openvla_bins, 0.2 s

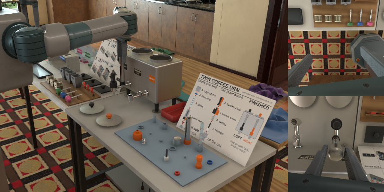R -126 -205 1764, -1 91 41, -52 -35 78, 44. L -652 -412 1799, -1 91 41, 71 29 -64, 128. Base. Camera 790, 1 -91 -41

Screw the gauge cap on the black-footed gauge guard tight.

128 128 128 129 48 92 88 128 128 128 128 128 128 255 128 128 128
